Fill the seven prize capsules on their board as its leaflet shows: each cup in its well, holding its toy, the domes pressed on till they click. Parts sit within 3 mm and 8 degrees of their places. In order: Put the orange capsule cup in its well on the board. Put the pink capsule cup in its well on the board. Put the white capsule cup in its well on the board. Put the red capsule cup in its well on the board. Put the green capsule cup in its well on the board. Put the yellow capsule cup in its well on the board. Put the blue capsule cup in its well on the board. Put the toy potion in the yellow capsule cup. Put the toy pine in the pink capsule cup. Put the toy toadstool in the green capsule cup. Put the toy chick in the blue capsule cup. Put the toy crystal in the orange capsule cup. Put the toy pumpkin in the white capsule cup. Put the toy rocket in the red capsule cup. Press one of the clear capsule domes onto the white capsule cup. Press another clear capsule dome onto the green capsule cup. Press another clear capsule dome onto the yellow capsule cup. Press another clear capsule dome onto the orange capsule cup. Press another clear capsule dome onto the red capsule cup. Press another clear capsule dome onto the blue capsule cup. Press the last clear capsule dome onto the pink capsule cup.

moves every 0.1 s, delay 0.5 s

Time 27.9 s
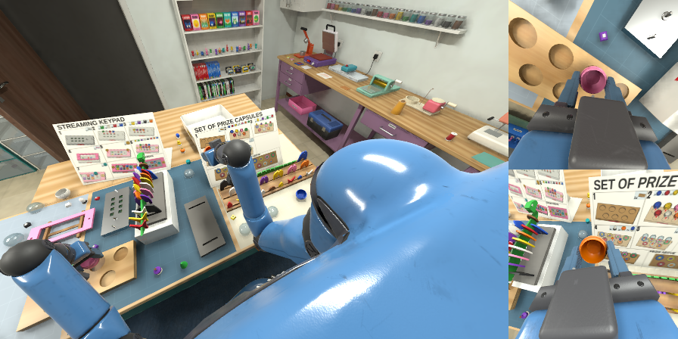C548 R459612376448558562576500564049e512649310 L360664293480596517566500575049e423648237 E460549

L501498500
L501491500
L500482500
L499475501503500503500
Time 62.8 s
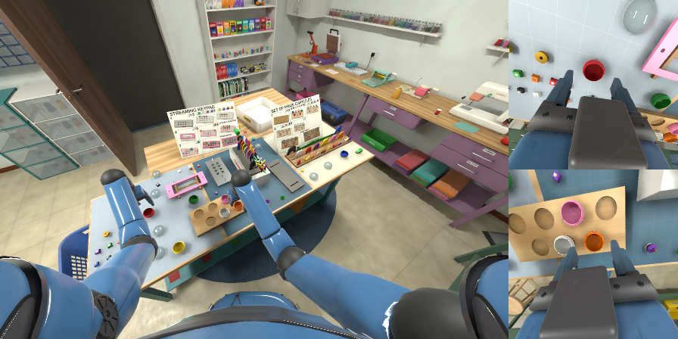C548 R481680364486597520584501554063e531644288 L367686357500600500580500560072e414638293 E500549

L500514499
L500508500
hold
hold
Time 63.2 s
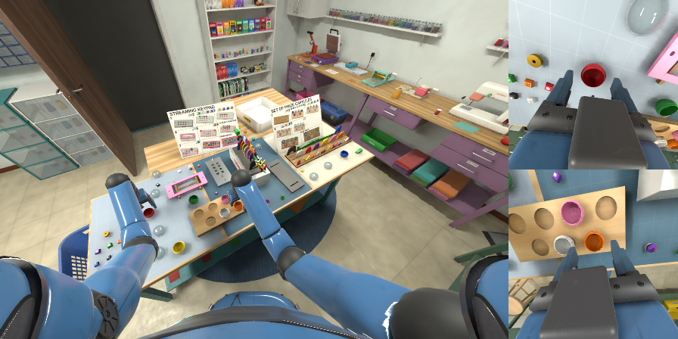C548 R481680364486597520584501554063e531644288 L367694357500600500580500560070e415638293 E500549

L500499499500500500481
hold
L500500500
hold
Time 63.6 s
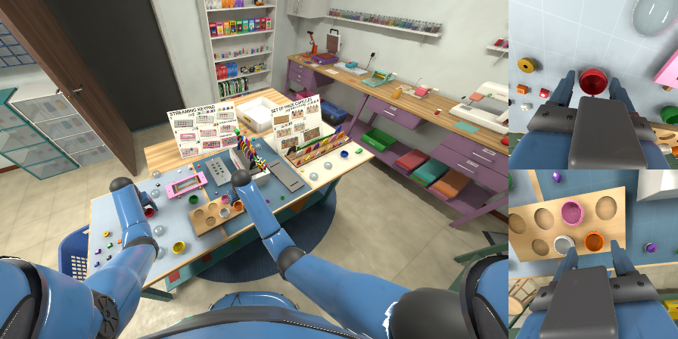C548 R481680364486597520584501554063e531644288 L367699357500600500580500560066e415638293 E500549

hold
hold
L500498500
L500490500
L500481500
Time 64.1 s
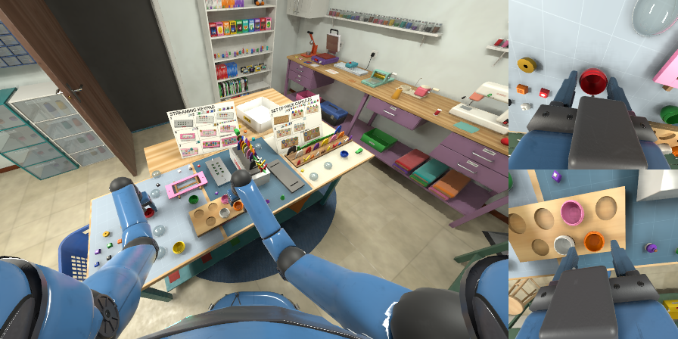C548 R481680364486597520584501554063e531644288 L367699357500600500580500560058e415638293 E500549

L500470499
L500463499
L500466500
L500476500
